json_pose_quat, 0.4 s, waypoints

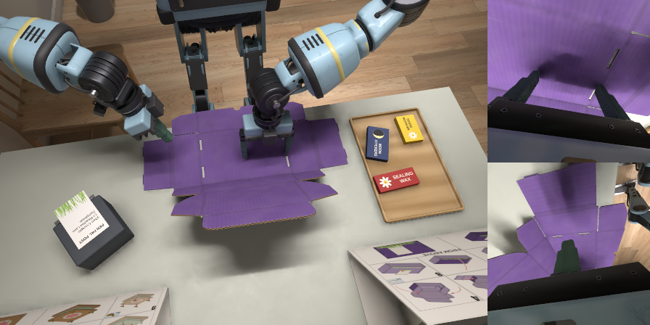R 407 -179 105, 15 35 -93, -99 2 -16, 0. L 443 58 24, 16 -2 -99, 3 100 -2, 100. Base. Camera 820 -48 784, -42 5 -91, 16 99 -2
{"right": {"position": [0.407, -0.179, 0.105], "rotation": [0.181, -0.697, 0.691, 0.069], "gripper": 0.000}, "left": {"position": [0.443, 0.058, 0.024], "rotation": [0.082, 0.014, 0.996, -0.009], "gripper": 0.100}, "base": [0.000, 0.000, 0.000]}

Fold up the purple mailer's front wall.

{"right": {"position": [0.325, -0.133, 0.072], "rotation": [0.258, -0.700, 0.666, -0.021]}, "left": {"position": [0.443, 0.059, 0.016], "rotation": [0.084, 0.013, 0.996, -0.010]}}
